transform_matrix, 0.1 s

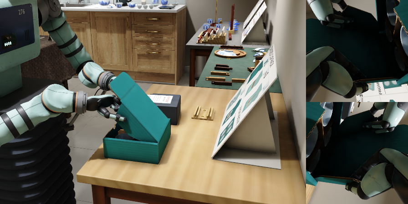R 475 -95 136, 90 -19 -39, 30 92 27, 0, tips 13 28 103, 15 38 104, 5 38 52. L 474 47 135, 89 22 -40, -37 87 -32, 1, tips 10 -25 104, 15 -38 104, 5 -38 53. Base. Camera 781 -904 521, -25 89 -37, 96 26 -1
right matrix: -0.304 0.302 0.904 0.475 0.358 0.915 -0.186 -0.095 -0.883 0.267 -0.386 0.136; gripper: 0.000; thumb: 0.013 0.028 0.103; index: 0.015 0.038 0.104; middle: 0.005 0.038 0.052
left matrix: -0.278 -0.367 0.888 0.474 -0.434 0.872 0.224 0.047 -0.857 -0.323 -0.402 0.135; gripper: 0.001; thumb: 0.010 -0.025 0.104; index: 0.015 -0.038 0.104; middle: 0.005 -0.038 0.053
base: 0.000 0.000 0.000

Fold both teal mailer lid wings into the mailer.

right matrix: -0.304 0.304 0.903 0.476 0.358 0.915 -0.188 -0.095 -0.883 0.266 -0.387 0.135; thumb: 0.019 0.048 0.095; index: 0.019 0.022 0.095
left matrix: -0.277 -0.368 0.887 0.475 -0.434 0.872 0.226 0.047 -0.857 -0.322 -0.402 0.135; gripper: 0.014; thumb: 0.013 -0.015 0.104; index: 0.013 -0.056 0.105; middle: 0.005 -0.037 0.058
